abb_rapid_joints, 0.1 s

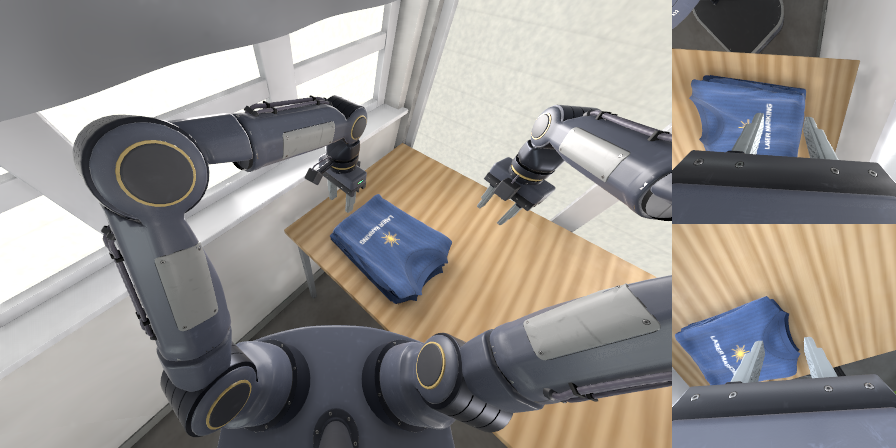R joints 18 9 3 93 -21 74 -130, 406 -387 302, 0 0 -100, -87 -50 0, 50. L joints -33 36 3 82 -18 75 -4, 449 -14 291, -1 0 -100, 73 68 -1, 50. Torso joints 551. Base. Head 0 54. Camera 45 -1 754, 58 0 -81, 0 -100 0
T_ROB_R: MoveAbsJ [18.4,8.5,3.3,92.6,-20.7,74.2,-130.4], vmax, fine, tool0;
T_ROB_R: g_MoveTo 49.7;
T_ROB_L: MoveAbsJ [-33.3,36.3,3.1,81.6,-18.3,75.3,-4.1], vmax, fine, tool0;
T_ROB_L: g_MoveTo 49.9;
Set_torso [550.8];
Set_base [0.0,0.0,0.0];
Set_head [0.0,54.4];

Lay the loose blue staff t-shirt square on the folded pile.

Stop;
